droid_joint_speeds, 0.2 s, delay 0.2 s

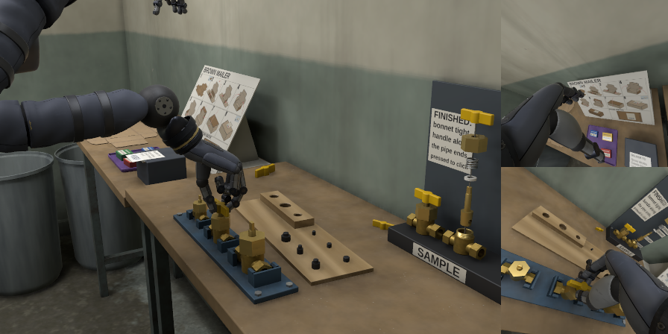R joints -52 3 48 131 28 -56 17, 160 -496 86, 0 0 -100, 70 -71 0, 8, tips 13 33 125, 25 54 126, 6 59 125, -10 40 62, -22 40 57. L joints 93 0 -73 79 54 -98 71, 580 -93 427, 0 0 -100, -100 0 0, 96, tips 15 12 123, 21 -106 124, 4 -106 125, -13 -107 122, -28 -104 102. Torso joints 852. Base. Camera -624 -1000 448, 83 47 -30, 48 -88 -3

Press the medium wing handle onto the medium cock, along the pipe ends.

[0.00, 0.00, 0.00, -0.01, 0.01, 0.00, 0.00, 0.93, -0.004, -0.027, 0.007, 0.005, 0.016, 0.005, 0.000, 0.012, 0.005, 0.000, 0.000, 0.000, 0.000, 0.000, 0.000, 0.00, 0.00, 0.00, 0.00, 0.00, 0.00, 0.00, 0.00, 0.000, 0.000, 0.000, 0.000, 0.000, 0.000, 0.000, 0.000, 0.000, 0.000, 0.000, 0.000, 0.000, 0.000, 0.000, 0.000, 0.000, 0.000, 0.00]
